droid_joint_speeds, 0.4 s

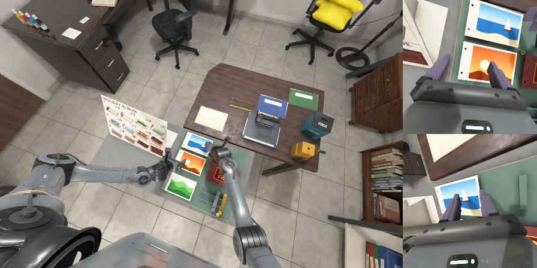R joints 10 -9 -25 58 -10 -39 -140, 488 67 68, 37 40 -84, -2 -90 -43, 44. L joints 15 50 -85 100 20 -44 -107, 342 224 80, 55 -6 -83, -1 -100 6, 88. Torso joints 631. Base. Camera 212 20 978, 34 13 -93, 35 -94 0

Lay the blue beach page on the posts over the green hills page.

[0.00, 0.00, 0.00, 0.00, 0.00, 0.00, 0.00, 0.53, 0.29, -0.30, 0.33, -0.51, -0.77, 0.22, 0.35, 0.07, 0.000, 0.000, 0.000, 0.000]
